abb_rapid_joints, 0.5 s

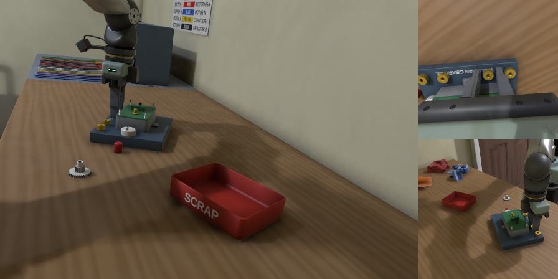R joints -39 57 -5 62 4 62 58, 578 402 36, 0 0 -100, 41 91 0, 27. Torso joints 451. Camera 449 -385 256, 42 85 -32, 91 -40 14
MoveAbsJ [-39.0,56.7,-4.5,62.1,4.4,61.6,58.4], vmax, fine, tool0;
g_MoveTo 26.6;
Set_torso [450.8];

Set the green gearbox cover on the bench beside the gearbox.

MoveAbsJ [-39.2,53.4,-5.0,60.7,4.5,66.1,59.8], vmax, fine, tool0;
